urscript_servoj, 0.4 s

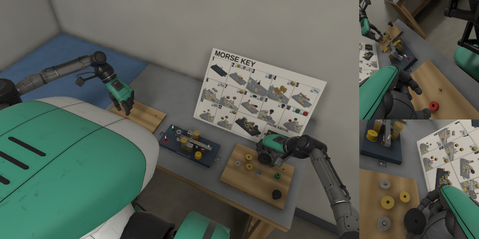R joints 85 64 -94 86 113 -48 -47, 539 -283 45, 0 0 -100, 56 83 0, 29, tips 15 17 124, 15 76 125, 6 45 63, -10 43 56, -22 42 51. L joints 86 63 -89 82 124 -79 -87, 476 288 79, 0 0 -100, 18 98 0, 17, tips 16 -25 125, 15 -69 125, 7 -44 74, -10 -40 66, -21 -39 59. Torso joints 283. Base. Camera -45 -220 849, 58 28 -77, 44 -90 1
servoj([1.4919, 1.1149, -1.6490, 1.4928, 1.9800, -0.8416, -0.8174]) # right
rq_move(178) # right
set_thumb([0.015, 0.017, 0.124]) # right
set_index([0.015, 0.076, 0.125]) # right
set_middle([0.006, 0.045, 0.063]) # right
set_ring([-0.010, 0.043, 0.056]) # right
set_little([-0.022, 0.042, 0.051]) # right
servoj([1.4937, 1.0928, -1.5487, 1.4266, 2.1648, -1.3743, -1.5264]) # left
rq_move(211) # left
set_thumb([0.016, -0.025, 0.125]) # left
set_index([0.015, -0.069, 0.125]) # left
set_middle([0.007, -0.044, 0.074]) # left
set_ring([-0.010, -0.040, 0.066]) # left
set_little([-0.021, -0.039, 0.059]) # left
set_torso([0.283])
set_base([0.000, 0.000, 0.0000])

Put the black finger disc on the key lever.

servoj([1.5375, 1.1384, -1.6335, 1.5441, 1.9418, -0.8754, -0.7291]) # right
rq_move(219) # right
set_thumb([0.015, 0.024, 0.123]) # right
set_index([0.016, 0.068, 0.124]) # right
set_ring([-0.010, 0.044, 0.056]) # right
set_little([-0.021, 0.041, 0.051]) # right
set_thumb([0.016, -0.026, 0.125]) # left
set_index([0.015, -0.068, 0.125]) # left
set_middle([0.006, -0.044, 0.074]) # left
set_ring([-0.010, -0.040, 0.065]) # left
set_base([0.000, 0.000, -0.0005])
